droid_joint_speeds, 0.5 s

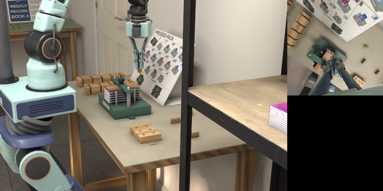R joints -11 19 3 111 -2 50 -32, 462 98 191, 1 0 -100, 72 -70 1, 3. Torso joints 362. Camera -421 -1491 662, 47 82 -32, 87 -49 0

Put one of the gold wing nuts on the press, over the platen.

[-0.14, -0.08, 0.35, 0.13, -0.12, -0.02, -0.72, 1.00, 0.000]
